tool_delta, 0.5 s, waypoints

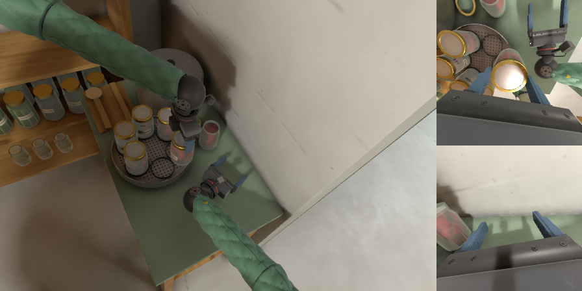R 211 927 497, 68 17 71, 72 0 -69, 96. L 10 740 491, 0 100 1, 44 0 -90, 71. Base. Camera 1811, 14 83 54, 99 -16 0

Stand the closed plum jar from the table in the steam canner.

R498499499500500500500 L441472541500500500491 B500500500
